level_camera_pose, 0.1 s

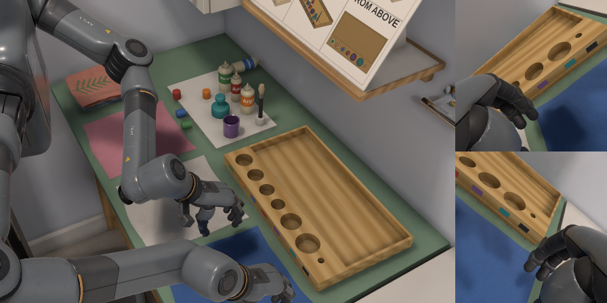R 52 913 536, -1 100 1, 88 0 48, 50, tips 17 13 124, 27 80 125, 6 80 124, -16 81 121. L -24 903 715, 1 100 1, -89 1 -46, 51, tips 17 -13 124, 27 -80 125, 6 -80 125, -16 -81 121. Camera 991, -1 69 72, 100 1 0
R513728384499600501588500548050t500500500i500500500m500500500r500500500 L494726429501600501411501454051t500500500i500500500m500500500r500500500

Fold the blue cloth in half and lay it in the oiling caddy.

R513733383499600501588500548050i500501500 L492732427501600501412501452050
